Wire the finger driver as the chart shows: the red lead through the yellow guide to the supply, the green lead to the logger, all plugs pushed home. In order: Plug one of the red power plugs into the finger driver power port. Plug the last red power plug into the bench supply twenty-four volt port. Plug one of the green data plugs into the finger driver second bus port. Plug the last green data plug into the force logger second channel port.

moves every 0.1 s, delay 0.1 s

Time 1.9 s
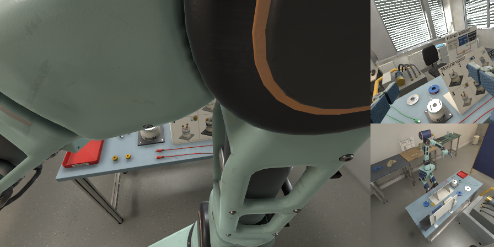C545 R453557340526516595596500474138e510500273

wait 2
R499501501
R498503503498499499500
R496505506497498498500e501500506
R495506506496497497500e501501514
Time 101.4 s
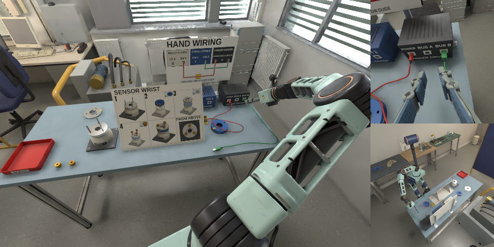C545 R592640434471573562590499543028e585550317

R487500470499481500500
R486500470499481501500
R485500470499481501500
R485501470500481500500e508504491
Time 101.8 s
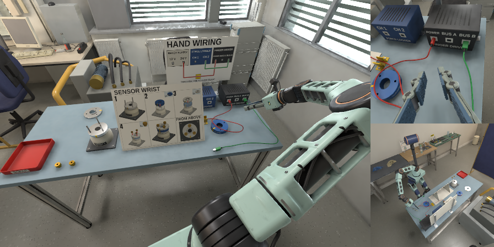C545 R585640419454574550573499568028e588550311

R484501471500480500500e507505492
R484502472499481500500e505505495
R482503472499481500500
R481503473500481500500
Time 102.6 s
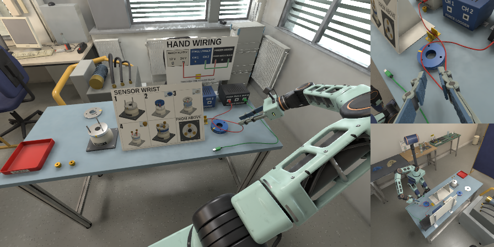C545 R570641397436574520529499596028e590551308

R479506475500481500500
R480508476499481500500e500505505
R481510477499482499500
R482512476500482499500
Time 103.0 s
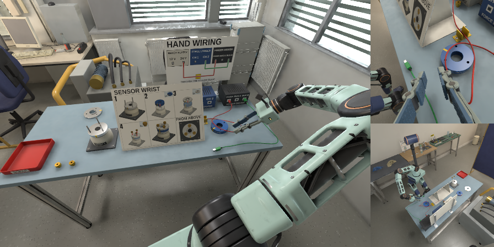C545 R562645386434575501502500600028e590552310

R483513477500482500500
R485515478499483500500
R488516481499484500500
R492512487500488500500
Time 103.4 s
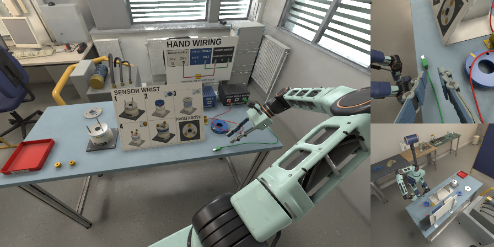C545 R555651377435575484476500597028e589554313

R497506494
hold
hold
hold
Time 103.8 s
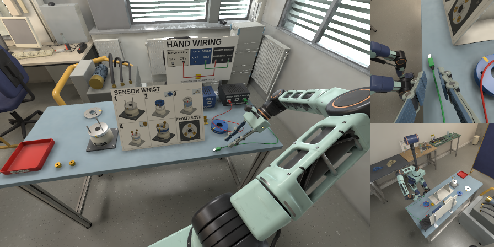C545 R554653375436575481472500596028e589555314

R495502496507500503491e509501486
R489504492514499506500e516501472
R488504489517500507500e518502466
R488504490517500506500e517503465
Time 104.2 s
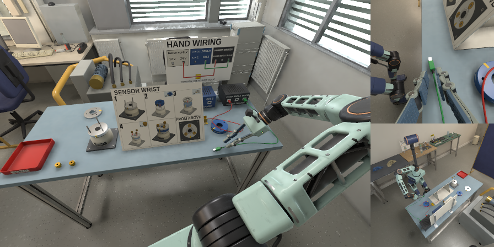C545 R551654373431572493471482594019e594555305

R489504490517500505500e516505464
R489505491517501504500e515508465
R491508493514501502500e512510472
R495510496509501501500
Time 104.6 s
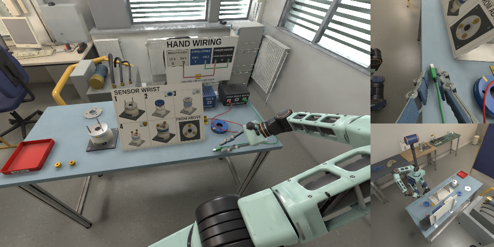C545 R545657369427568511473457586019e600558291

R498510499504500501500
R500508500
R499504502
R498503504
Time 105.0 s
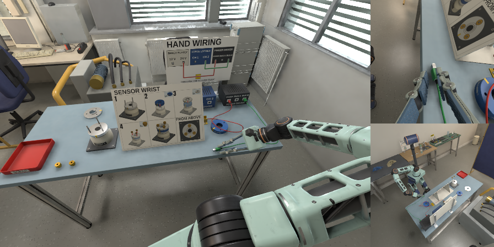C545 R545659369427567513474454585019e602561289

R498503506
R498504507498500499500
R497504507494500498500
R497504506489500496500
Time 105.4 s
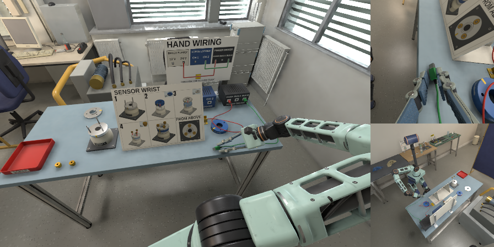C545 R544659372427568511473457586019e601561293

R497504505485500495500
R497503506484500495500
R497503506484500495500
R496504506484500495500
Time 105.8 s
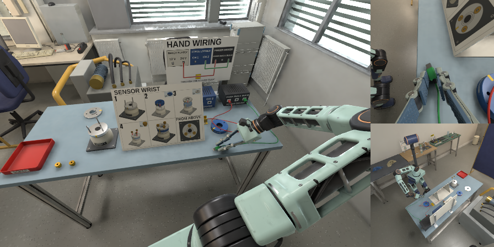C545 R544660374432573495471480593019e594556307

R496505507485500495500
R496505506486500495500e485504527
R497504505491501496500
hold
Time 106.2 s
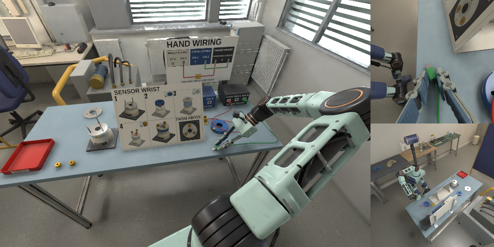C545 R543661376437575480470501595019e587557319

hold
hold
R499503501501500500481
hold
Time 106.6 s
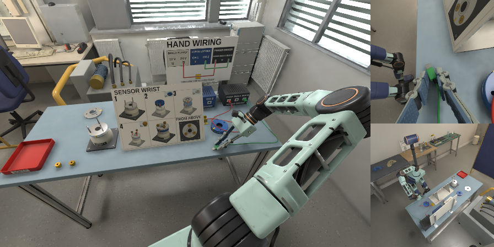C545 R543661376437575480470501596017e587557319

hold
hold
hold
hold
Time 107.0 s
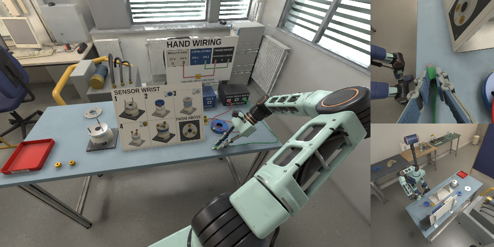C545 R543661376437575480470500596015e587557319

R499498502
R499490502
R500477500
R501464500500502500500
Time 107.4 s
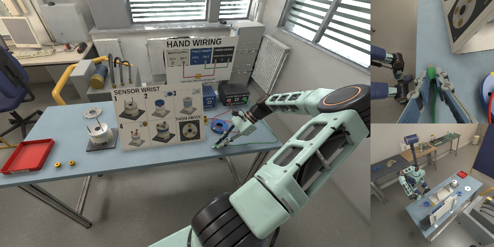C545 R543654376437575481471500596015e586554317

R504459503499506500500
R507459507499511500500e497477481
R509464512500516501500
R510472517500519501500
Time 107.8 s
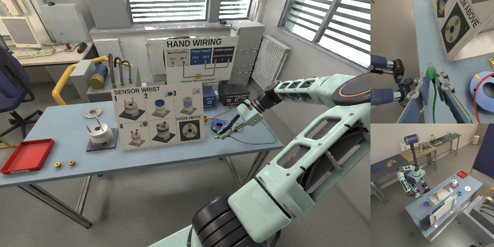C545 R545639379435576491487500599015e584542309

R508480521500519501500
R507485524500519501500
R507488527500519501500
R506490530500519500500
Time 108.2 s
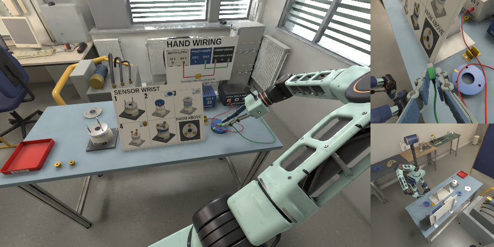C545 R549631389435575510516500599015e583538306

R504492532500519500500
R504494533500520500500e496495500
R504497533501520500500
R503499533501520500500
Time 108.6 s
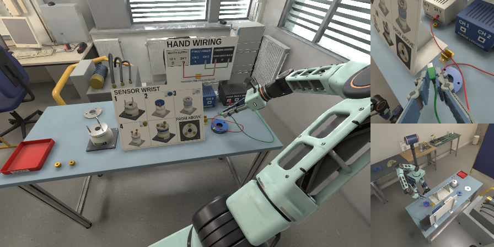C545 R550629404440575528544500590015e580536307

R501501532500519500500
R499503531500519500500
R497506529500520499500
R495509527500520499500
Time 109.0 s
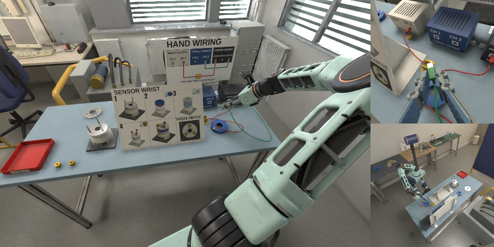C545 R550631419453575546570501571015e576534311

R493513525500520499500
R490518522500519500500
R488522520501520500500
R487524519500520499500
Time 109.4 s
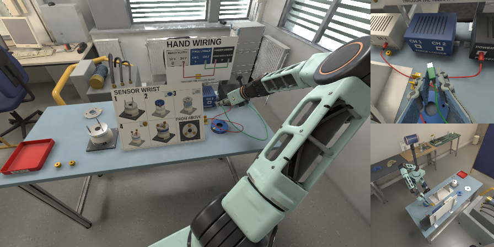C545 R546637428466575557586500551015e570533317

R487525519500519499500
R487526520500519499500
R490524519500518500500
R492520516500515500500
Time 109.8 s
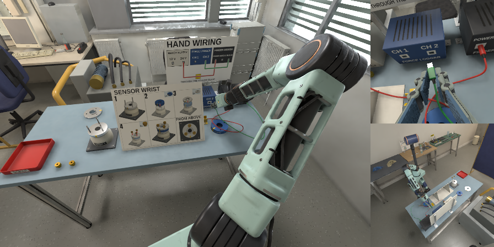C545 R541649438485575565597500522015e561535328

R494514511500511499500
R497506505
hold
hold
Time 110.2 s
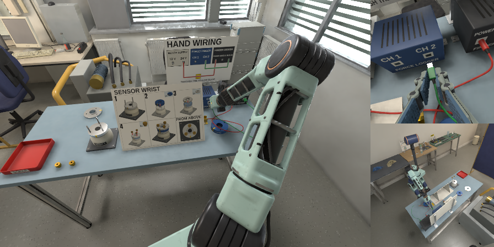C545 R540651440490575566599499515015e556537333

hold
R499501506499500501500
R499501511
R498501511
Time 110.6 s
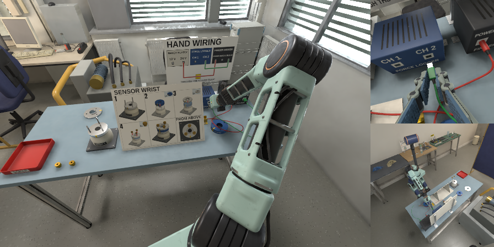C545 R540651442490575565599500515015e554537334

R498500508
R499500506
R499501504
R500500504
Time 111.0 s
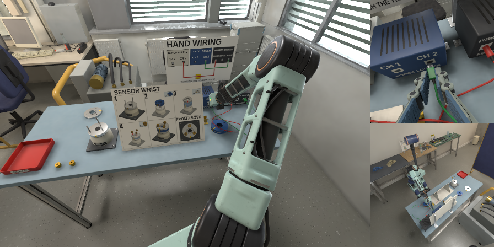C545 R539651445490575565599500516015e551538336

R499499505
R498499507
R498500509
R497500513
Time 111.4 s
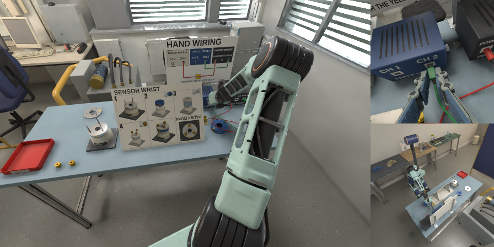C545 R539651447490576565599500515015e549539338

R496500515
R497501514
R497502511
R499502505
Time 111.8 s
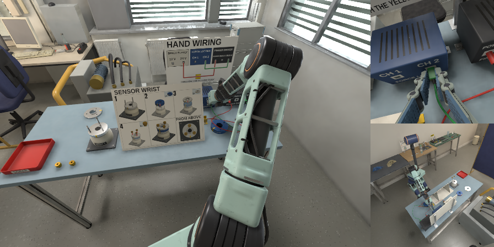C544 R539651450490576564599500515015e546539340

R499501502
R499500499
R500500498
hold
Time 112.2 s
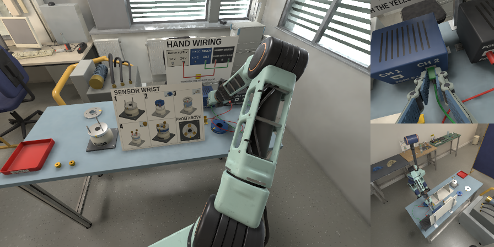C545 R539651448490575565599500515015e548539338

hold
R500500498500500500525
hold
hold
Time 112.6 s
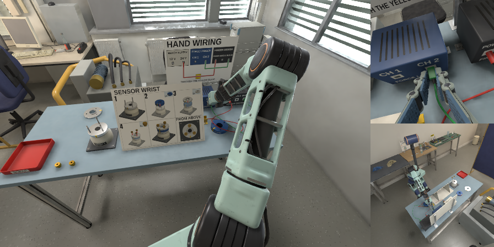C545 R539651448490575565599500515025e549539338

hold
hold
hold
R500499499
R501492494
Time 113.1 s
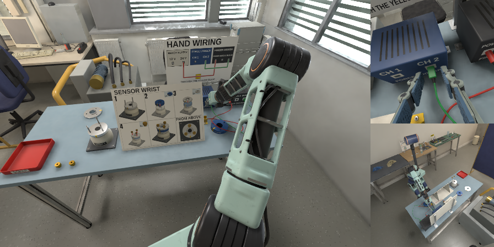C545 R539651448490575565599500515040e549539338

R502483488500499500500
R502473483501497500500
R502466480501493501500
R501463483502488501500
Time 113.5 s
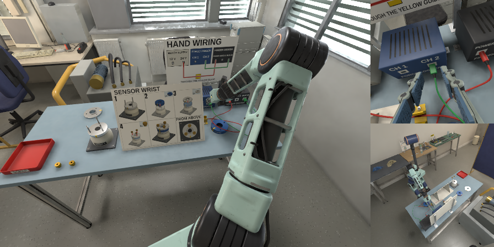C545 R540640441486574565598500520040e552531329

R499463488503484501500e524490473
R498465491503483501500e525495476
R498467493503482501500
R497469495503482502500
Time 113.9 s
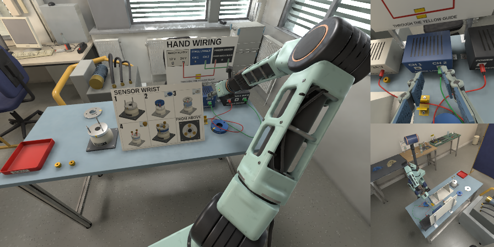C545 R539625436470572563590500543040e561527319

R498470495503482502500
R499474496502485502500
R499479497502488502500
R498489498501493502500
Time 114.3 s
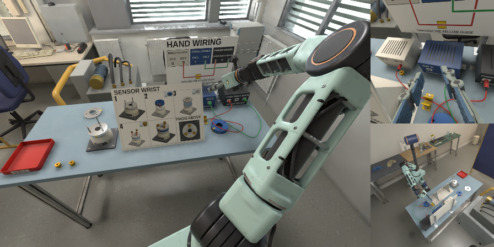C545 R538614434454569557578500563040e566528315

hold
hold
hold
hold
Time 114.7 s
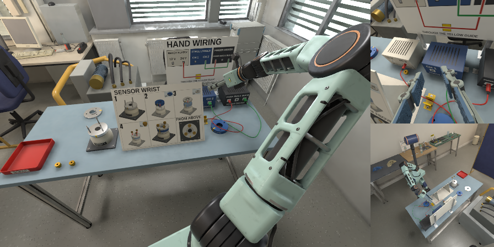C545 R538613434453568556577501564040e567529315

hold
hold
hold
hold
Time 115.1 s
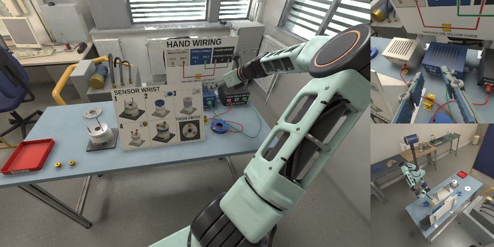C545 R538613434453568556577501563040e567529315

hold
hold
hold
hold
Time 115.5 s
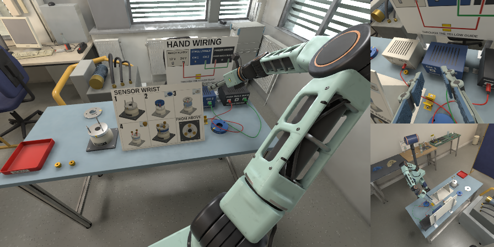C545 R538613434453568556577501563040e567529315

done
